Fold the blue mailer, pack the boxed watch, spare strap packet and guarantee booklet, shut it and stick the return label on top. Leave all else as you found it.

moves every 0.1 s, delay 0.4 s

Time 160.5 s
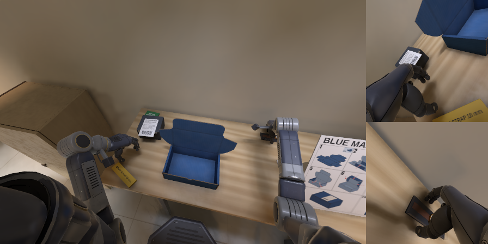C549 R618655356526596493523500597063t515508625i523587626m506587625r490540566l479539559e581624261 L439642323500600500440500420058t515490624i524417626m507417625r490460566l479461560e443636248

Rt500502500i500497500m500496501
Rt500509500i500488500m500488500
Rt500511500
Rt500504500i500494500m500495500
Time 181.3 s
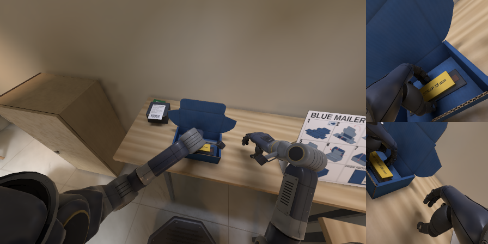C549 R573637326497599514478486596045t515517625i523577625m506577625r490540566l478539560e561636237 L517651339500600500479500402049t515485624i524422625m506421625r490459564l478460558e446629280

L499489499
L498480499
L496472499i500499500m501499500
L488471500
L479476502t500502500i500498500m500498500e492496507
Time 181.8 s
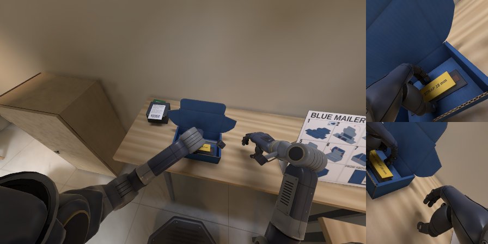C549 R573637326497599514478486596045t515517625i523577625m506577625r490540566l478539560e561636237 L517649339500600500479500402049t515485624i524422625m506421625r490460566l479460559e446629281

L467485505501500500500i500498500e485501496
L457492507t500503500i500497500m500497500e482506484
L453495508501500500500e483508478
L452496508502500500500t500504500i500496500m500496500e485508477
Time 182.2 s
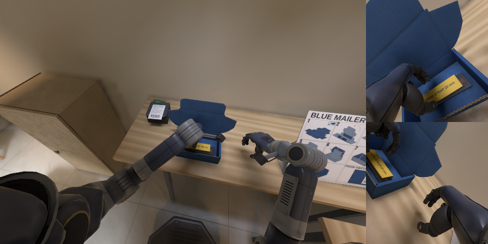C549 R573637326497599514478486596045t515517625i523577625m506577625r490540566l478539560e561636237 L512637340500600501479501402050t515486624i524421625m507421625r490460566l479460559e445627285

L452497508e487507478
L452497508501500500500t500504500i500497500m500497500e489505481
L453496511501500500500i500498500m500498500
L455496514501501500500t500502500i500498500m500498500
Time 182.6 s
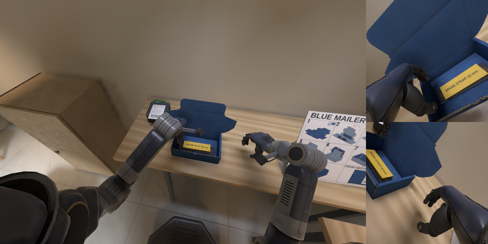C549 R573637326497599514478486596045t515517625i523577625m506577625r490540566l478539560e561636237 L492635343501600503479503402056t515489624i524418625m506417625r490460566l479460559e438630275

L459496520500502500500
L463496526499503500500
L467495532499505501500
L471495535499505501500
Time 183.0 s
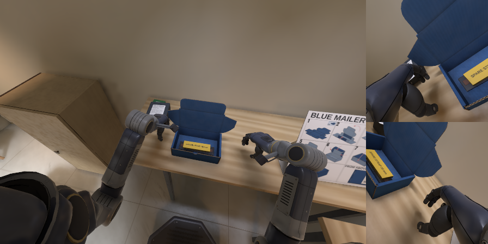C549 R573637326497599514478486596045t515517625i523577625m506577625r490540566l478539560e561636237 L471633349501600504478504402063t515492624i524414625m506414625r490460566l479460559e433632269

L477495533498505500500
L482495528499505500500
L487496519500503501500
L492498510500501501500
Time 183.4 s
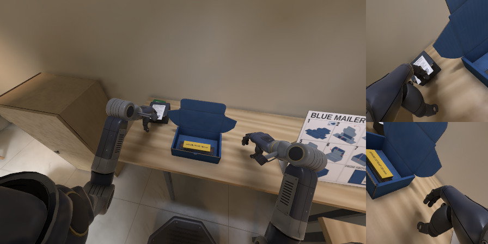C549 R573637326497599514478486596045t515517625i523577625m506577625r490540566l478539560e561636237 L456631363500600502472502404064t515493624i524414625m506414625r490460566l479460559e426626278

L497499504
hold
hold
hold
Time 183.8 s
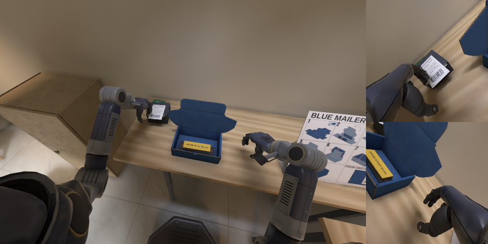C549 R573637325497599514478486596045t515517625i523577625m506577625r490540566l478539560e561636237 L450630372500600500467500406064t515493624i524414625m506414625r490460566l479460559e423621285

B504500500
B514499500
B526498499
B537497499
B542497499
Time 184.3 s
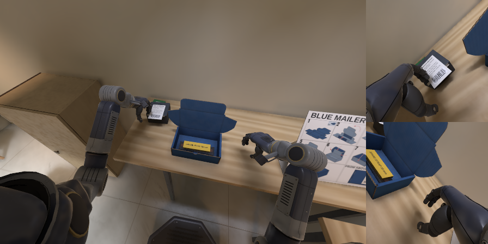C549 R573637326497599514478486596045t515517625i523577625m506577625r490540566l478539560e561636237 L450630373500600500467500406064t515493624i524414625m506414625r490460566l479460559e423621286

B540498499
L500498498 B532498500
B519499500
Ll500501501
